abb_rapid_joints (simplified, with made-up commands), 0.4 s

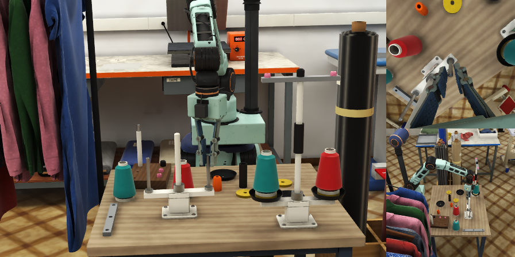R joints 20 33 19 84 -11 64 -152, 575 -67 165, 0 0 -100, 45 89 0, 19. Torso joints 229. Base. Camera 2078 -131 656, -97 2 -26, 2 100 -2
MoveAbsJ [20.0,33.4,19.0,84.2,-11.4,64.5,-152.2], v10, fine, tool0;
g_MoveTo 18.8;
Set_torso [228.6];
Set_base [0.0,0.0,0.0];

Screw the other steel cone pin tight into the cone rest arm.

MoveAbsJ [20.1,33.3,19.1,84.3,-11.4,64.4,-152.3], v10, fine, tool0;
g_MoveTo 0.0;
Set_base [-0.1,0.0,0.0];
